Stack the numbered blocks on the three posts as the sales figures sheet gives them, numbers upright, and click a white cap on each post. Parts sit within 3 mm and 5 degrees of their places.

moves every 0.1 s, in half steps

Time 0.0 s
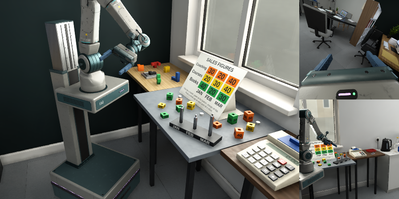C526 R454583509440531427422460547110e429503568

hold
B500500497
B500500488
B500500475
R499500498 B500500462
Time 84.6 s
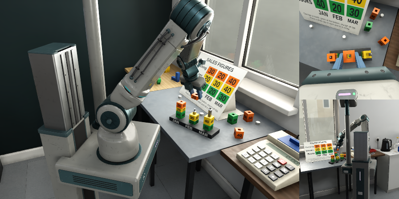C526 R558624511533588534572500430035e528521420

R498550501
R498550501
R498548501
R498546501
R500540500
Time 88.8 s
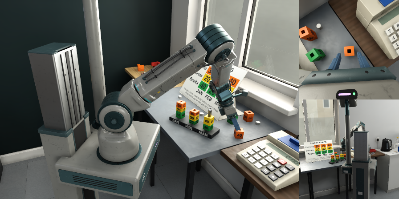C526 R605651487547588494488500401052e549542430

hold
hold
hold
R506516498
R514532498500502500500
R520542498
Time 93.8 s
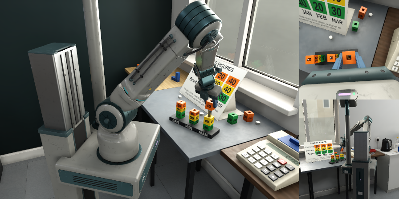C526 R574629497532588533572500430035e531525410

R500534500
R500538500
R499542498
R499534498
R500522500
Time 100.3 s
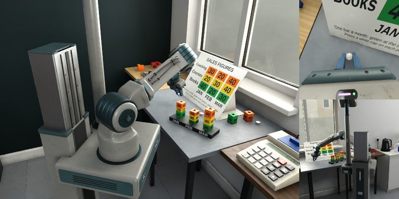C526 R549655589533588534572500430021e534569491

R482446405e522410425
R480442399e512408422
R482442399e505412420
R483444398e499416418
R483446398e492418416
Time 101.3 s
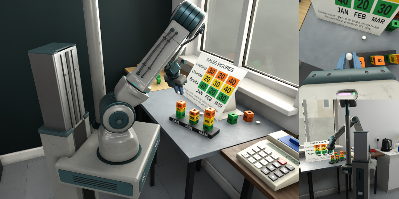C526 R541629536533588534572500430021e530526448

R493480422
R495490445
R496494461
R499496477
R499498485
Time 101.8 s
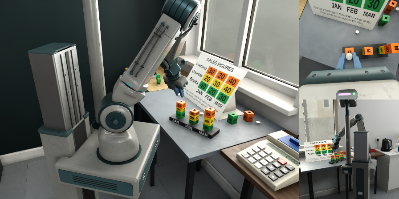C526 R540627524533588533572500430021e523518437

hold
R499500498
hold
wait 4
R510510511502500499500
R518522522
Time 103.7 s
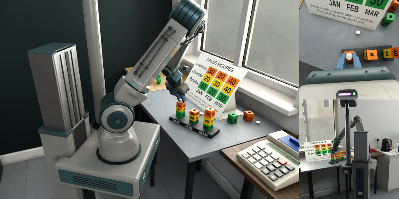C526 R543636527534587535572500430021e529524443

hold
R500504500
R499498498
R497496499
hold
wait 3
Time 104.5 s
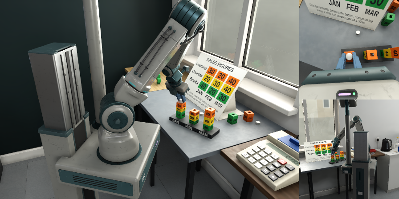C526 R543636527533588534572500430021e529524443

R497498499
R497498499501500502517
hold
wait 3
R500500500
hold
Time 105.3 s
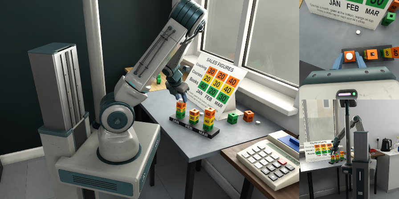C526 R543635527533588535572501430038e529524443

hold
R496482495
R493466492e478480478
R504466499e487486481
R521480512e506502492
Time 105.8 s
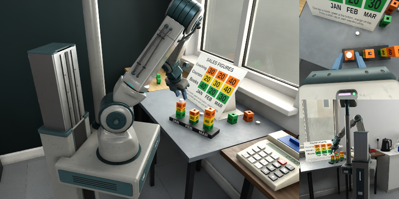C526 R543630526533588535572500430038e526521440

R545496527
R562510534498500501500
R572536533497500503500
R574564528497500503500
R575582522497500503500
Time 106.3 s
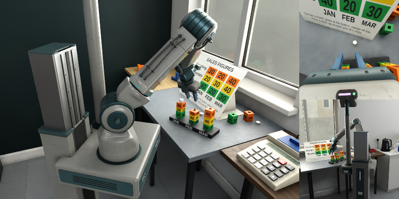C526 R560639534531590532572500430038e538532444

R569586519
R557578515498500501500e550570524
R544564513498500501500
R530544509
R520530508500500500500
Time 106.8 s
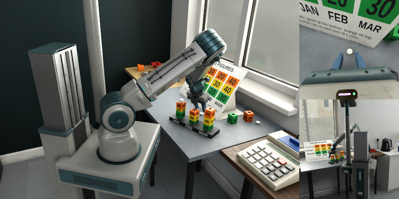C526 R572655538530591530572500430038e549548450

R510518505
R507512502
R504506501
hold
hold
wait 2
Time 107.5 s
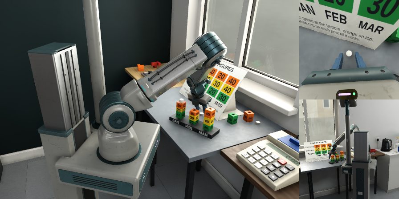C526 R574658538530591530572500430038e551551451

R501514504
R504528507
R507532508
R506522506
R503510503
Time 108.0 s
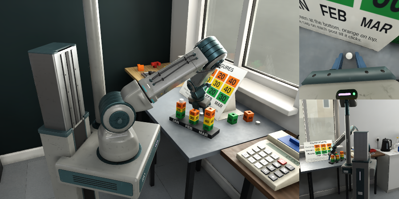C526 R575664540530591530572500431038e552555454

R503502501
hold
hold
R500500500500500500462
hold
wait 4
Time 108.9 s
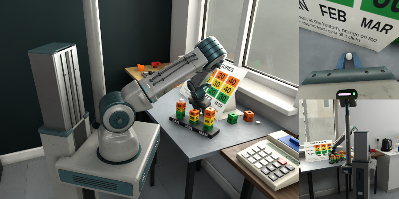C526 R575664540530591530572500431022e552555454

hold
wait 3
R496476495
R489452487
R480428471e480446458
R468420454
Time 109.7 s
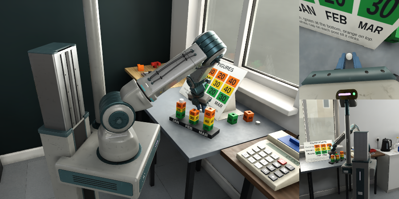C526 R574657538530590531572500430021e549549450

R461416439
R455420428
R454426423
R454430423
R456440430
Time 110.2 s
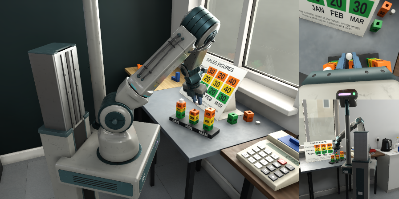C526 R563637521530590531572500430021e535527433

R464452440
R476466457
R484478471
R491486484
R494492489
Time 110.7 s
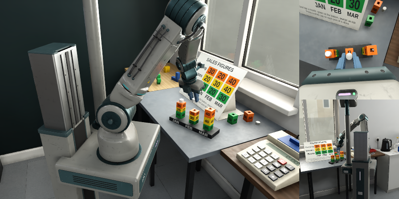C526 R556626509530591530572500430021e524518424

R496496495
hold
hold
hold
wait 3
R506518504
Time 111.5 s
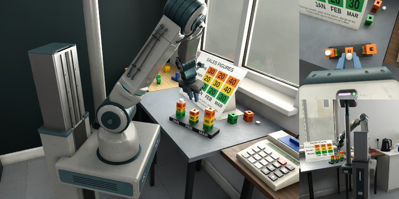C526 R555626508529591530572500430021e524518423

R511536513e533522519
R512546517e540528525
R511544515e534526527
R507536508e524518522
R504528505e516514516
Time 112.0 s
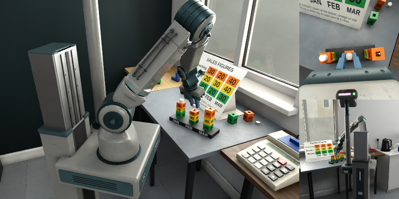C526 R558637512529591530572500430021e532524429

R500522500
R500520500
R500516500
R500514500
R500512500
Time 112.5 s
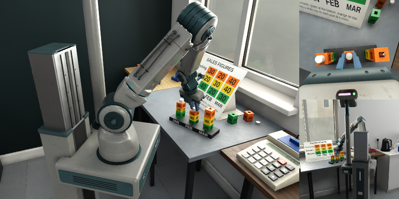C526 R558641512530590531572500430021e534526431

R500514500
R501514502
hold
hold
R500506500
R499498498
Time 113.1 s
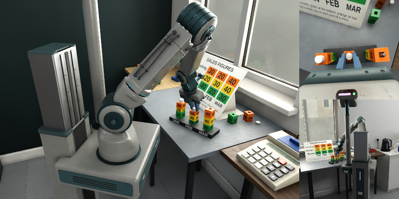C526 R558641512530590531572500430021e534526431

R499496498
hold
hold
hold
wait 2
R499498498500500500517
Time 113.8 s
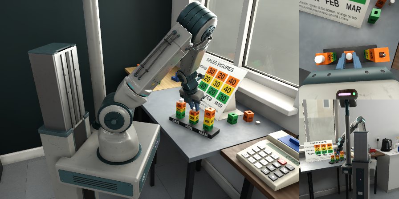C526 R558641512530591530572500431021e534526431

hold
R497500499
hold
hold
hold
R496482495
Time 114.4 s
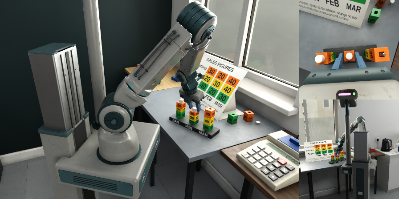C526 R558641512530591530572500431038e534526431

R496466493
R504468499502500499500
R525480511502502499500
R555486526502506499500
R578486533502510499490
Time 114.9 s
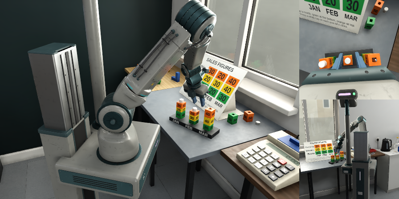C526 R565634514531590531570500428038e532525429

R599492526501514497500
R610500515503516497500
R614512503504516494500
R614520494504518494500e545548502
R611526493503518495500
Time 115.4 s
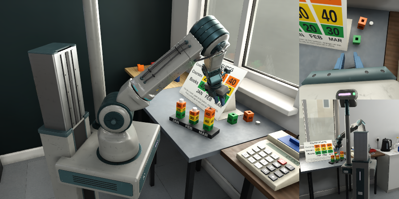C526 R593636516538588528559500419028e544536430

R613530490503518495500
R611534491503516495500
R610536489503516495500
R608536490503514495500
R607536492503514495500
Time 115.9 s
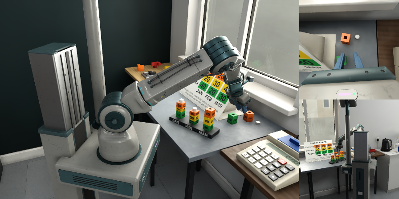C526 R619644514543587524548500412028e554551433

R593532495
R575526497501504497500e526560508
R552516498e518544503
R535510497e511530503
R521506499e506516504
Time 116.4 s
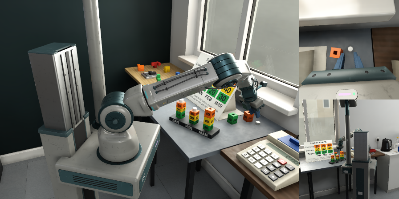C526 R637650513546586523544500410028e560565436

R513506500e503512503
Re503506501
hold
R500498500
hold
hold
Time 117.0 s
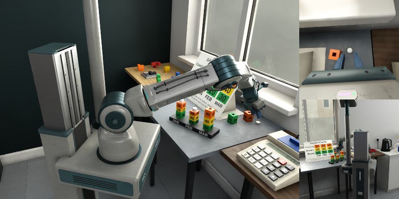C526 R638651513546586523544500410028e561566436

R509518501
R518538503
R523552507
R525548511
R520538508
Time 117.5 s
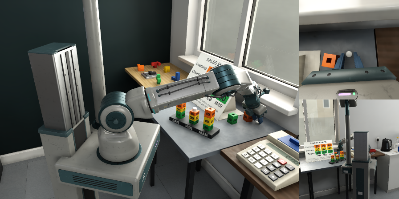C526 R643661515546586523544500410028e563575440

R515526506
hold
R503502501
hold
hold
R499500498499500498472
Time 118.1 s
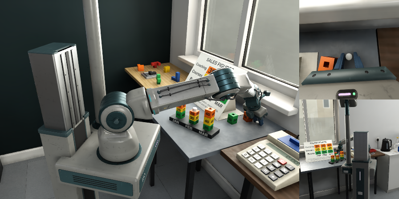C526 R645663515546586523544500410024e564579442

hold
hold
hold
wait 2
R491482497
R480464492
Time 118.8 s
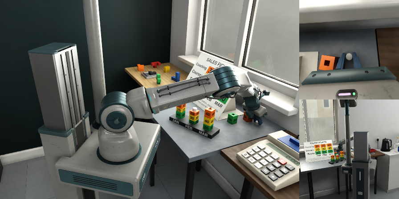C526 R644661515547586523544500410021e563577441

R458450480
R438448470501498502500e480420452
R421442463501492502500e472410442
R412438462501486502500e465408438
R406434463500482500500e457408438
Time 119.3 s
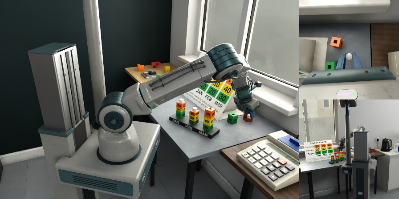C526 R625646507545585526550500413021e557556429

R407434465500482500500
R405434466499480503500
R403436468499480503500
R402440469501480502500
R398444472500480500500
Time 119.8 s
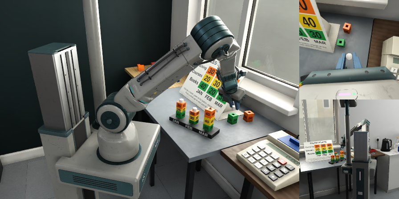C526 R600630498540585533564500423021e542534415

R393452476500480500500
R390462479500484500500
R400478484501488502500e437454481
R416490488e449464493
R441500492499496503500e463474504
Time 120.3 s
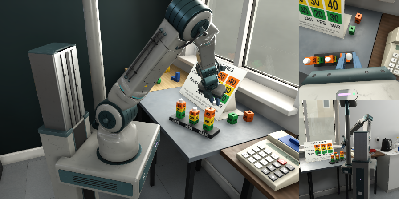C526 R576624494536585537572500430021e524520410

R459504497e472480511
R475504500e484488509
R485502499e489492506
R493502498e494496502
Re498500501
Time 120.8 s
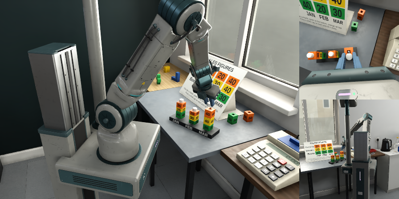C526 R571624493535586537572500431021e520517412

R500500500
hold
hold
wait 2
R511504513
R518510523
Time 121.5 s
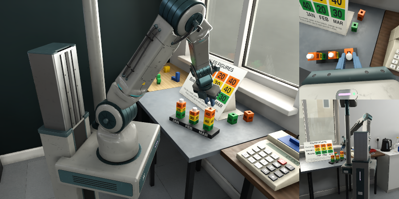C526 R571625494536586537572500431021e521517412

R516518522
R508520510
R501520502e511504513
R500518500e509504510
R500516500e509506508
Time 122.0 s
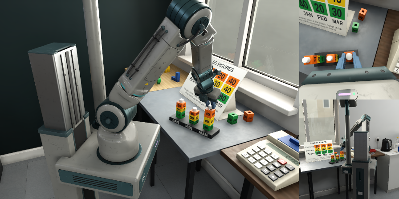C526 R574630497535586537572500431021e525520416

R500514500e508506506
R501512502e508506506
R501514502500500500500e510506505
Re511508503
hold
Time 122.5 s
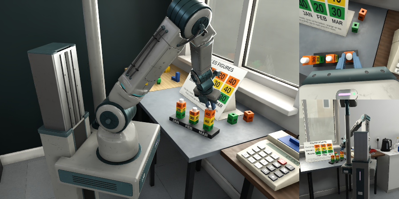C526 R574631497537585538572500431021e526520417

hold
R499506503
R498498501
hold
R498496501
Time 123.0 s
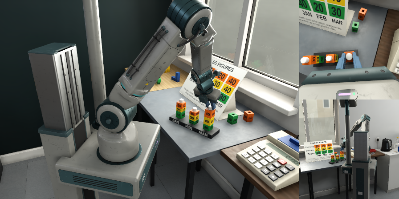C526 R574631497536586537572500431021e526520417

hold
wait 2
R498498501
R498500501500500500517
hold
R499500498
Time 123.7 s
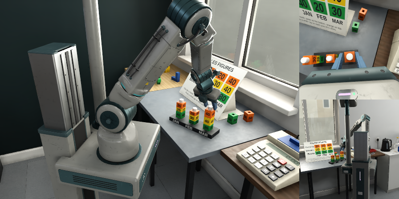C526 R573630497536586537572499431038e526520417

hold
hold
hold
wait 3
R502502499
hold
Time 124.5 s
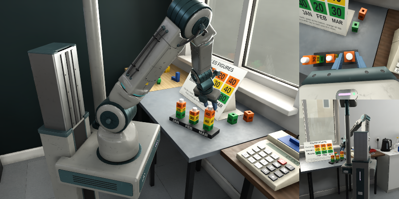C526 R574631497536586537572500431038e526520417

hold
hold
R494476494
R490452489502500499540
R492424490502500499540
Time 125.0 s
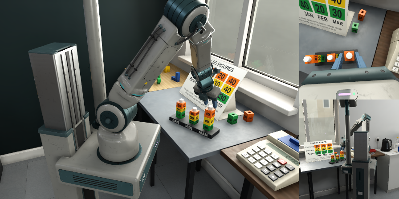C526 R573626496536586537572500431046e522517415

R502410499500500500540
R509402508500500500534
R513406513
R512428511
R509452510
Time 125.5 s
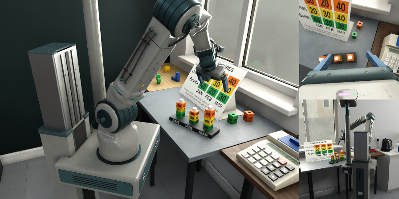C526 R574603497536585537572500430110e517516404

R504476505
hold
hold
hold
R500500500
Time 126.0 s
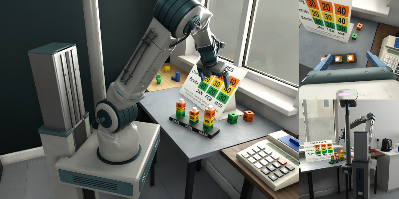C526 R575600498536585537572500431110e517517403

hold
hold
hold
hold
hold
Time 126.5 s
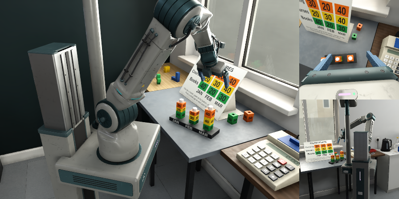C526 R575600498536585537572500431110e517517403

done
